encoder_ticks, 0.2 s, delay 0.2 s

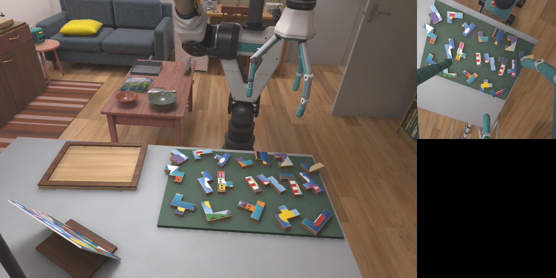R joints 147 7 -119 79 -37 87 145, 469 97 303, -1 0 -100, -1 100 0, 142, tips 0 -77 200, 67 39 200, -67 39 200. Torso joints 275. Base. Camera 1127 24 615, -81 -13 -58, -18 98 4
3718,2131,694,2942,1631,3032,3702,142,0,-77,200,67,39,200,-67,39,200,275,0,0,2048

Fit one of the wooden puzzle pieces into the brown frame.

3638,2071,663,2875,1597,2983,3675,108,0,-59,200,52,30,200,-52,30,200,275,0,0,2048
